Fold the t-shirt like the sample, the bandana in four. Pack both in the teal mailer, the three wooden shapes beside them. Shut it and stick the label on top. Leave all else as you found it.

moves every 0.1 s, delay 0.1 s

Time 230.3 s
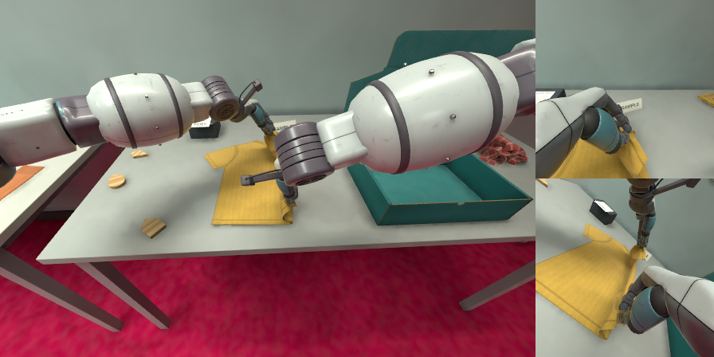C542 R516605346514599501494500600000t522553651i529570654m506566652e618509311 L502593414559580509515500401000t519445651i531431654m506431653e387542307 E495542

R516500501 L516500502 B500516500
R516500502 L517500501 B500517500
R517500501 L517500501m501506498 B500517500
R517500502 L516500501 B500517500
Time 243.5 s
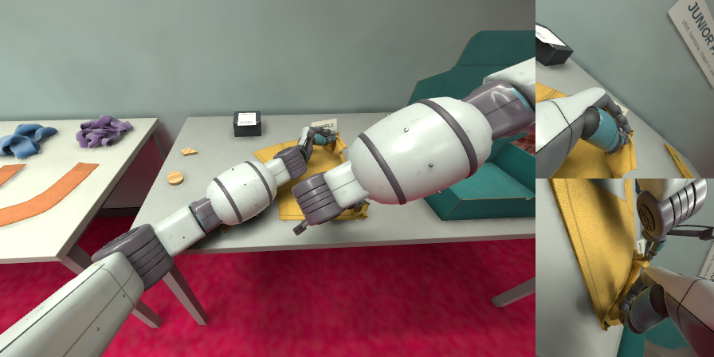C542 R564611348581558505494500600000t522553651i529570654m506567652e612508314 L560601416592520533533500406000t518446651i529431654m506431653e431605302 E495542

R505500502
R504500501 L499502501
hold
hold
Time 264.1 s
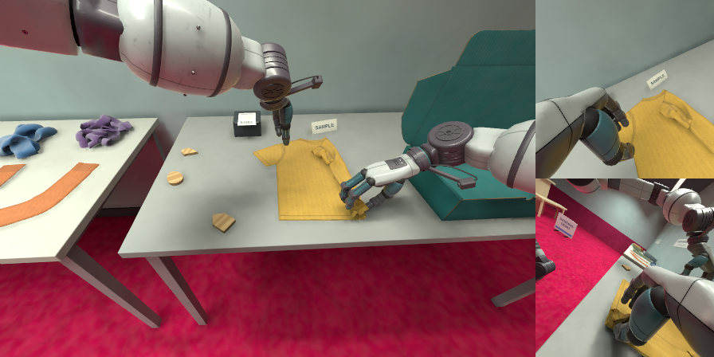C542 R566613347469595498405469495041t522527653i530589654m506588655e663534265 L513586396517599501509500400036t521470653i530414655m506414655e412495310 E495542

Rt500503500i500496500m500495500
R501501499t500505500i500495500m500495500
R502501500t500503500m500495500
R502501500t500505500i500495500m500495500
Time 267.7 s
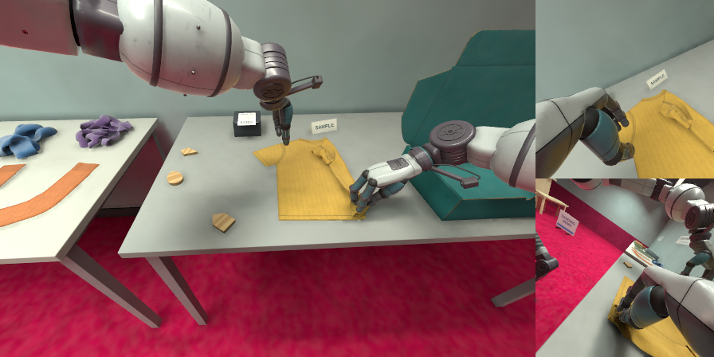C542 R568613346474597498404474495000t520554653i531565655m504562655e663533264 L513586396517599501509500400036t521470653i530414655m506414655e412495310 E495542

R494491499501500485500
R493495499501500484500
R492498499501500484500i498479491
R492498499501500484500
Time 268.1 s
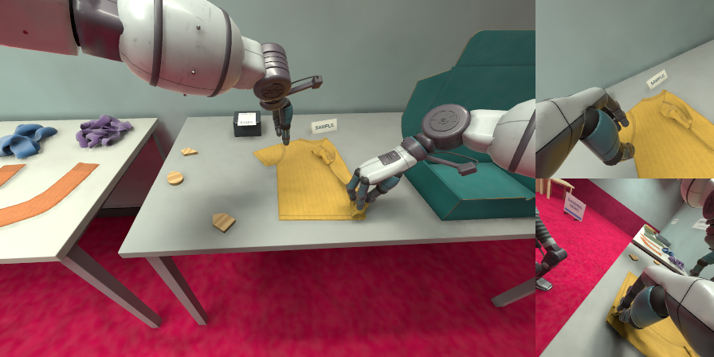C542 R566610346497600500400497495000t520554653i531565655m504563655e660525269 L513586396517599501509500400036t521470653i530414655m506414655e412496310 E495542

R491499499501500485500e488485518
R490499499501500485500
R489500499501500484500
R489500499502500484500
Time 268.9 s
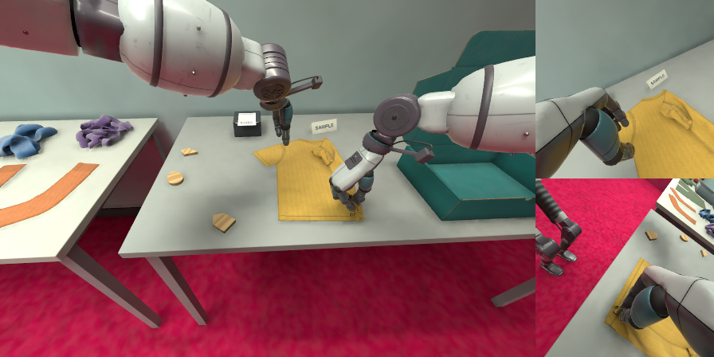C542 R560610345537593502407537495000t519554653i526568656m504563655e647511285 L513586396517599501509500400036t521470653i530414655m506414655e412496310 E495542

R489506498501499485500
R490507499501500485500
R490509499501500485500
R490509499501500485500
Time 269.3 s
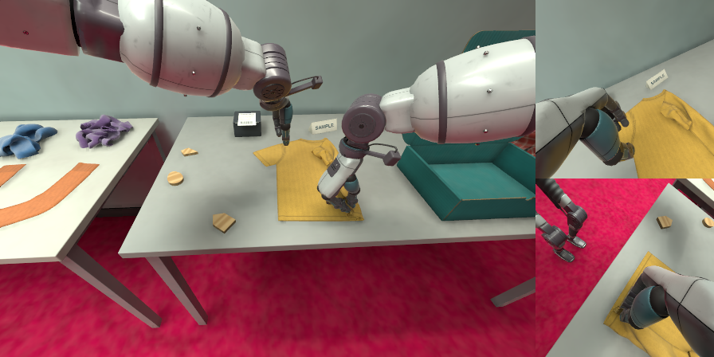C542 R557612345559581503419559496000t519554653i526568656m504563656e630501299 L513586396517599501509500400036t521470653i530414655m506414655e412496310 E495542

R491508499501500488500e472496521
R494506499501500491500e482504515
R497503499
hold
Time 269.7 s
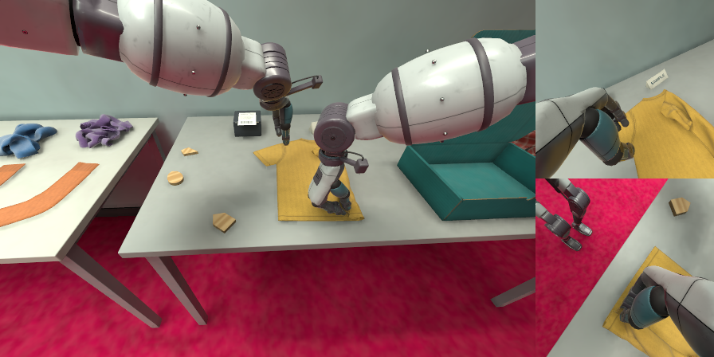C542 R554614344571571503429571496000t519554653i526568656m504563656e621500306 L513586396517599501509500400036t521470653i530414655m506414655e412495310 E495542

hold
hold
hold
hold
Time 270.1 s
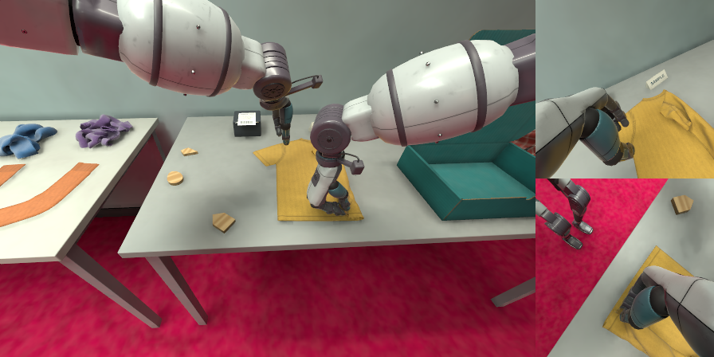C542 R554614344571571504429571496000t519554653i526568656m504563656e621500306 L513586396517599501509500400036t521470653i530414655m506414655e412495310 E495542

R504501501
R507501502
R508501502
R506500502t505526489i503477491
R504499501t504518492i503482492m502493495
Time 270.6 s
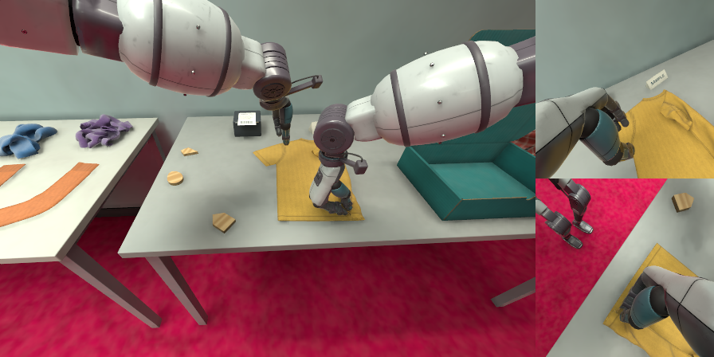C542 R556615345570571503429571496000t519554653i526568656m504563656e623501305 L513586396517599501509500400036t521470653i530414655m506414655e412495310 E495542

R503498501t503507497i503489496m502497497
R502498500t501495500i502499498m501504498
R502498500t500497501i501496498m501501499
R502499500t500493501i500499498m501505499
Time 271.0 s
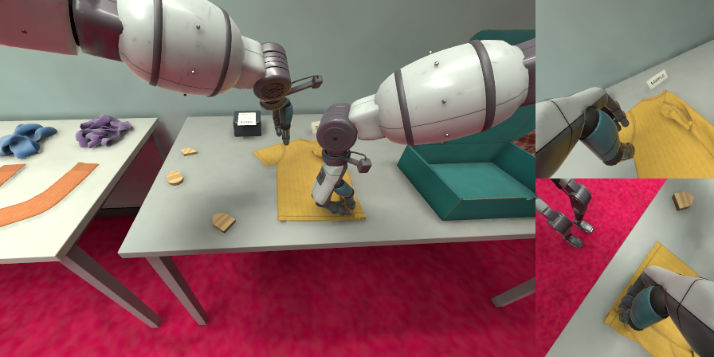C542 R558614345571571504429571496000t521551653i530569656m505566654e624500304 L513586396517599501509500400036t521470653i530414655m506414655e412495310 E495542

R502499500t500491501i500503499m501508500
R501499500t501488500i500508499m500511500
R499499500t501492500m500507501
R496499499t500497500i500504501
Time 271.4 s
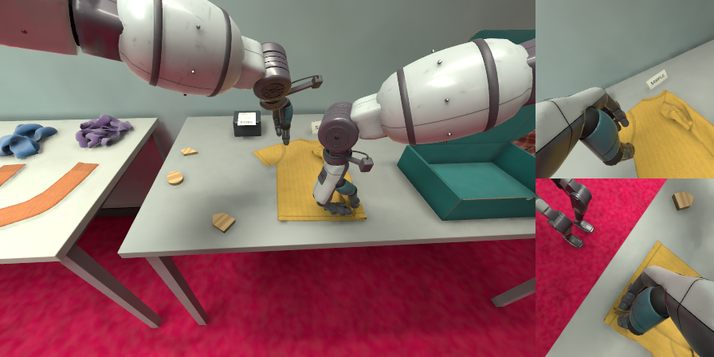C542 R558613345571571504429571496009t521543654i530571654m506573654e624500303 L513586396517599501509500400036t521470653i530414655m506414655e412495310 E495542

R492498499t500501500m500499500
R489497499m500499500e494502505
R486497499e496508506
R484495499e496511507
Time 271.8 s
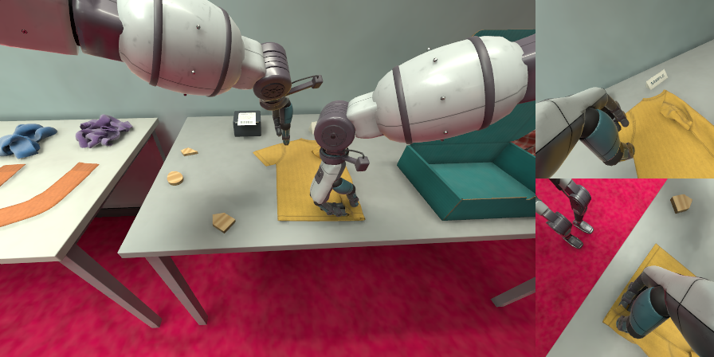C542 R555613345571571504429571496015t522540654i530575655m506575655e622500305 L513586396517599501509500400036t521470653i530414655m506414655e412495310 E495542

R484493499e493506507
R489495499e495501504
Re497500502
hold
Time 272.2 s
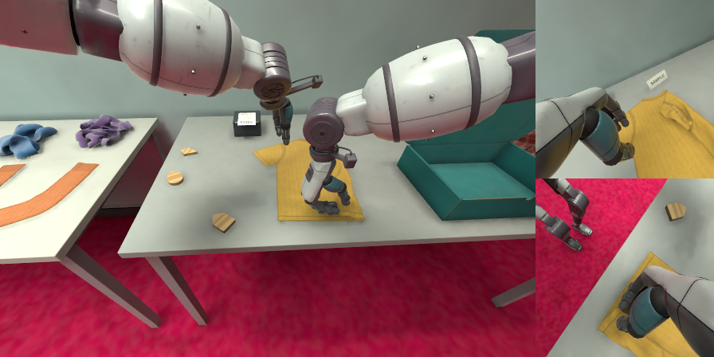C542 R549610344571571504429571496014t522540653i530575655m506575655e620503307 L513586396517599501509500400036t521470653i530414655m506414655e412495310 E495542

hold
R497494499500502503500i500501500m500501500
R492487498500504507500t500499500
R490479497500506512500t500498500i500502500m500502500
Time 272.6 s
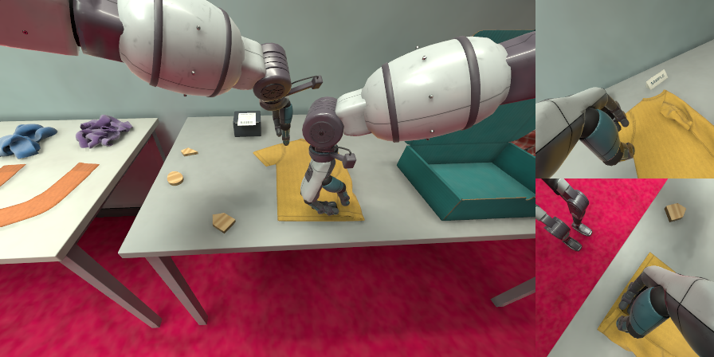C542 R548609344569573502428569498015t522540653i530575655m506576655e622502306 L513586396517599501509500400036t521470653i530414655m506414655e412496310 E495542

R490476496500507515500t500499500i500501500m500501500
R494475496501509515500t500498500i500502500m500502500
R498477497501510515500t500499500i500501500m500501500
R502479497502511514500t500498500i500502500m500502500e533509472
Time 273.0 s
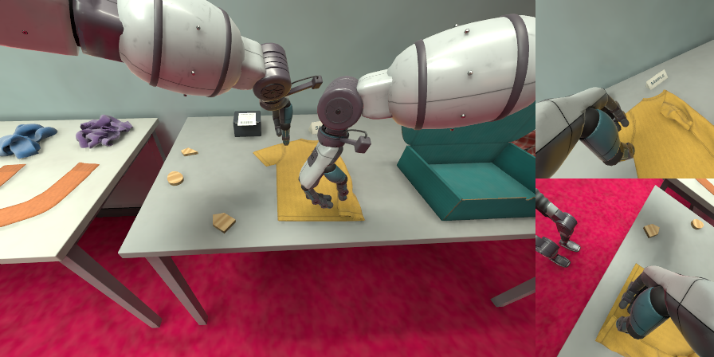C542 R544600342553585497416553507018t521538653i530577655m506577655e633503297 L513586396517598501509500400036t521470653i530414655m506414655e412496310 E495542

R506481497504512513500t500499500i500501500m500501500
R509482497504512512500t500498500i500502500m500502500
R512482497504512512500t500499500i500501500m500501500
R515483497504512512500t500498500i500502500m500502500
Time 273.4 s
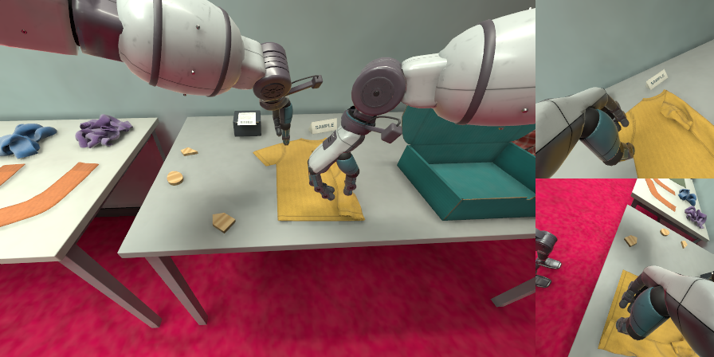C542 R546592341536593494410536524022t521537653i530579655m506579655e646507284 L513586396517598501509500400036t521470653i530414655m506414655e412495310 E495542

R518484498505513513500t500499500i500501500m500501500
R522485498505513513500t500498500i500502500m500502500
R526486498504512512500t500499500i500501500m500501500
R530487499504512512500t500498500i500502500m500502500
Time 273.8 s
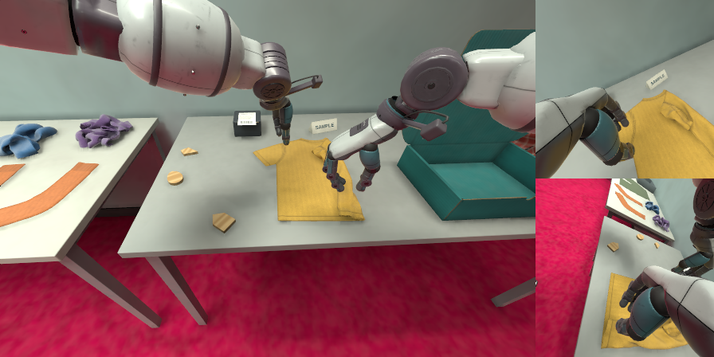C542 R552586340519598495411520540025t521535653i530581655m506581655e656512271 L513586396517598501509500400036t521470653i530414655m506414655e412495310 E495542

R531489499504512511500t500499500i499500500m500501500
R528493499503510509500t500498500i499502500m500502500
R521495500502507507500
R511498500
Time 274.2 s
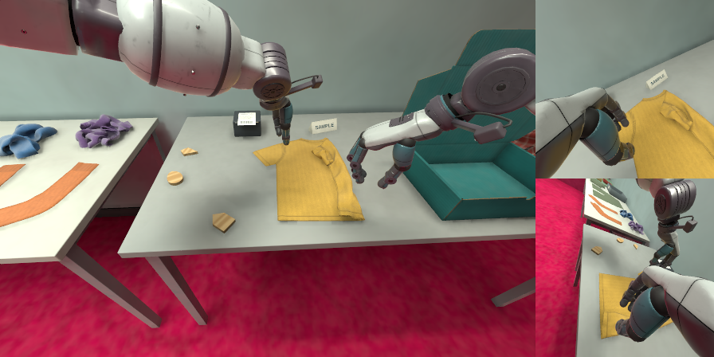C542 R564581340502600499417502556028t521534653i529582655m506583655e668525249 L513586396517599501509500400036t521470653i530414655m506414655e412495310 E495542

hold
hold
hold
hold
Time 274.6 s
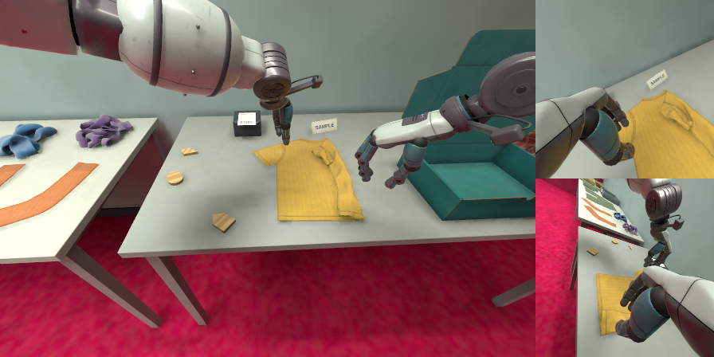C542 R566581340500600499418500557030t521533654i529583655m506583655e668526248 L513586396517599501509500400036t521470653i530414655m506414655e412495310 E495542

B503496500
B509488500
B516480500
B521473500
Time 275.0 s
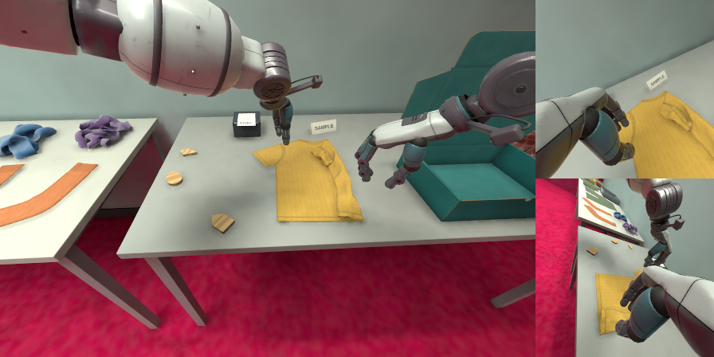C542 R566581340501600500418501557030t521533654i529583655m506583655e671526250 L513585396518598502509500400036t521470653i530414655m506414655e414496312 E495542

B525469500
B527467500
B526468500
B523471500
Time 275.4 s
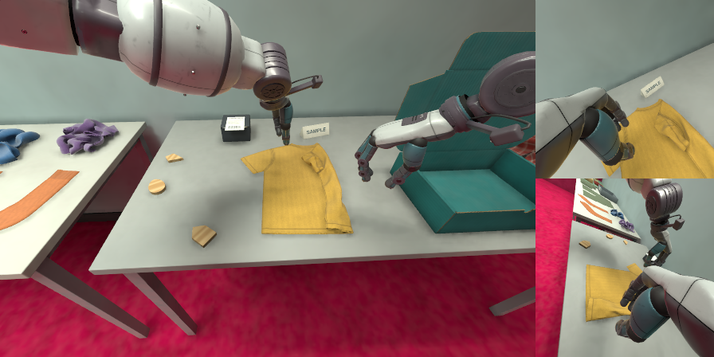C542 R566581340500600499418501557030t521533654i529583655m506583655e670525249 L513586396517599501509500400036t521470653i530414655m506414655e413495311 E495542

B519476500
R499499499 B514482499
B508490499
hold
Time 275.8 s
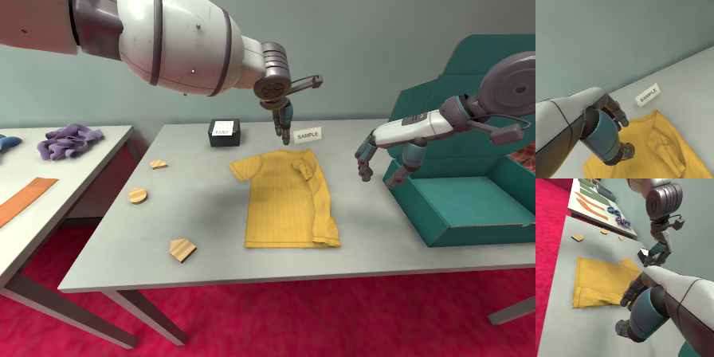C542 R566581340500600499418501557030t521533654i529583655m506583655e668525248 L513586395517599501509500400036t521470653i530414655m506414655e412495310 E495542

hold
hold
hold
hold
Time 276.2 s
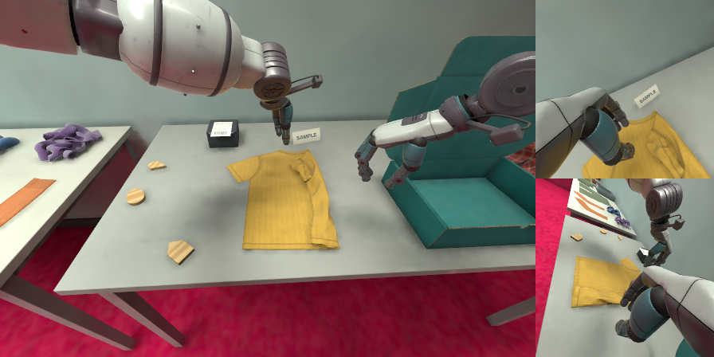C542 R566581340500600500418501557030t521533654i529583655m506583655e669525249 L513586396517598501509500400036t521470653i530414655m506414655e412495311 E495542

hold
hold
hold
L501500500501504500500
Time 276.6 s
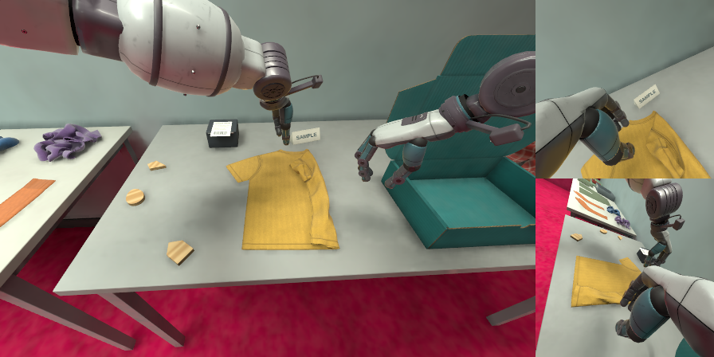C542 R566581340500600499418501557030t521533654i529583655m506583655e668525248 L513586396517599501509500400036t521470653i530414655m506414655e412495310 E495542

L504500502501508501500t500501500m500499500
L506501503501512502500
L507502503502515502500i500499500
L506503504503516502500t500501500e497506501
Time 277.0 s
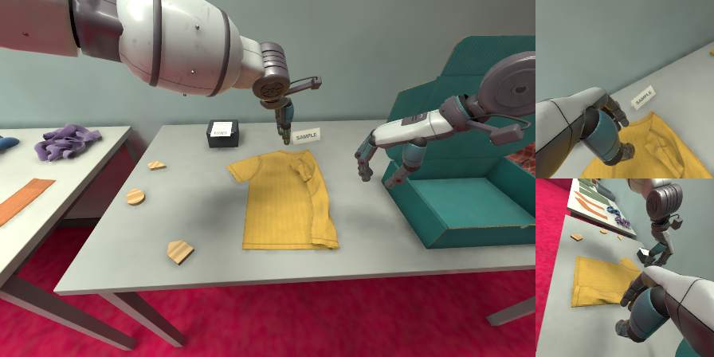C542 R566581340500600500418501557030t521533654i529583655m506583655e668525248 L515586396516599501498501400037t521470653i530414655m506413655e411497310 E495542

L506503505503517501500t500501500m500499500e497506501
L507503505502517501500i500499500
L506504505502516501500t500501500
L506505505502516502500t500502500i500499500m500499500
